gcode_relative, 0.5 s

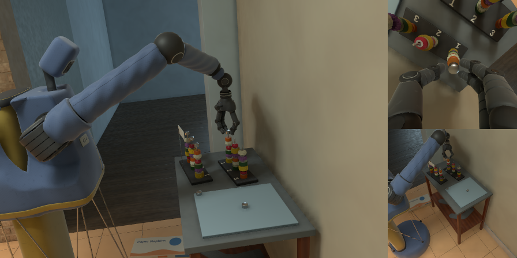R 821 209 198, 1 -1 -100, -60 80 -1, 29, tips 0 -26 177, 15 25 178, -15 25 178. Base. Camera 556 -1371 736, 5 95 -31, 99 -8 -9

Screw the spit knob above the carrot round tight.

G91 G1 X0.7 Y2.6 Z1.2 A-0.3 B0.5 C59.3 S29.5
